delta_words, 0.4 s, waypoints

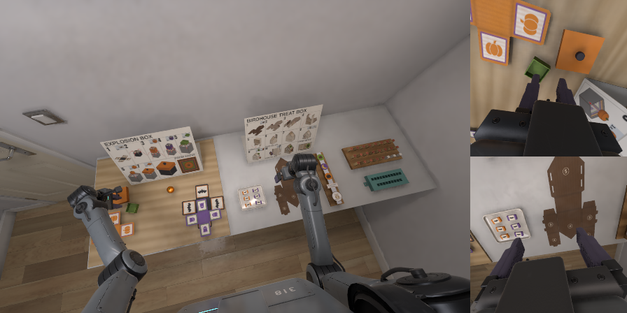R 247 787 198, 0 100 0, 98 0 20, 94. L -587 875 92, 0 100 0, -30 0 95, 32. Base. Camera 989, 0 93 36, 100 0 0

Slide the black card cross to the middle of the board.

R right 0 L right 73 down 7 away 12 cw 18 open 40 B500500500
